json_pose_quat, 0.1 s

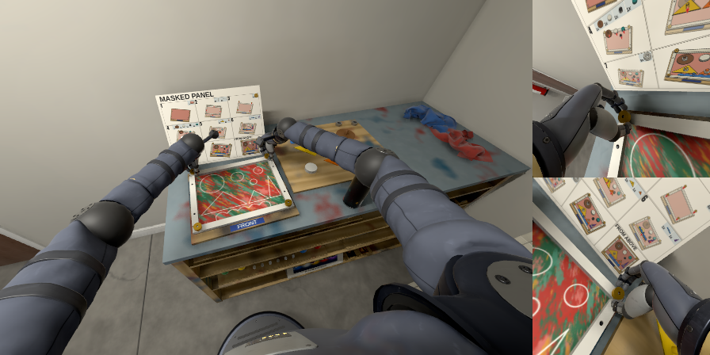R 731 -213 919, 0 0 -100, 97 26 0, 26, tips 15 27 124, 23 68 125, 6 67 125, -10 40 66, -21 39 59. L 732 107 920, 0 0 -100, -82 -57 0, 25, tips 15 -26 124, 24 -65 125, 6 -67 125, -10 -40 66, -21 -39 60. Base. Head -17 49. Camera 125 -24 1499, 63 -19 -75, -29 -96 0
{"right": {"position": [0.731, -0.213, 0.919], "rotation": [0.000, -0.610, -0.793, 0.001], "gripper": 0.026, "thumb": [0.015, 0.027, 0.124], "index": [0.023, 0.068, 0.125], "middle": [0.006, 0.067, 0.125], "ring": [-0.010, 0.040, 0.066], "little": [-0.021, 0.039, 0.059]}, "left": {"position": [0.732, 0.107, 0.920], "rotation": [0.001, 0.886, -0.463, 0.001], "gripper": 0.025, "thumb": [0.015, -0.026, 0.124], "index": [0.024, -0.065, 0.125], "middle": [0.006, -0.067, 0.125], "ring": [-0.010, -0.040, 0.066], "little": [-0.021, -0.039, 0.060]}, "base": [0.000, 0.000, 0.000], "head": [-0.296, 0.855]}

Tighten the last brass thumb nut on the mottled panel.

{"right": {"rotation": [0.001, -0.609, -0.793, 0.001], "gripper": 0.020, "thumb": [0.015, 0.029, 0.124], "index": [0.023, 0.065, 0.125], "middle": [0.006, 0.064, 0.125]}, "left": {"position": [0.732, 0.108, 0.920], "rotation": [-0.002, 0.886, -0.463, 0.000], "gripper": 0.021, "thumb": [0.015, -0.027, 0.124], "index": [0.024, -0.064, 0.125], "middle": [0.006, -0.065, 0.125], "ring": [-0.010, -0.040, 0.065], "little": [-0.021, -0.040, 0.060]}, "head": [-0.298, 0.855]}
